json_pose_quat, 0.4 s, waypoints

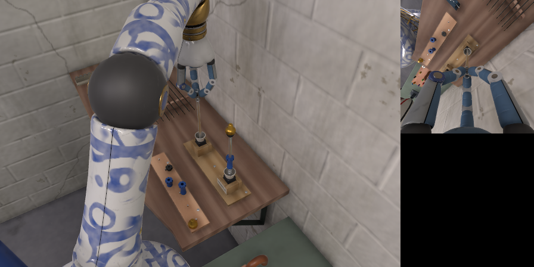R 454 262 221, -1 0 -100, 100 4 -1, 7, tips 0 -12 147, 10 5 147, -11 6 146. Camera 87 -256 699, 41 58 -70, 78 -62 -5
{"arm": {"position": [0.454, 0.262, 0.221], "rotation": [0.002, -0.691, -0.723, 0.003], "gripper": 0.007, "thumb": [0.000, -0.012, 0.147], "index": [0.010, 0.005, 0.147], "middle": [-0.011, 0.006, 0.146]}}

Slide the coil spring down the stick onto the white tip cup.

{"arm": {"position": [0.451, 0.261, 0.136], "rotation": [-0.137, -0.679, -0.708, -0.141], "gripper": 0.000, "thumb": [0.000, -0.009, 0.145], "index": [0.007, 0.003, 0.145], "middle": [-0.008, 0.004, 0.144]}}
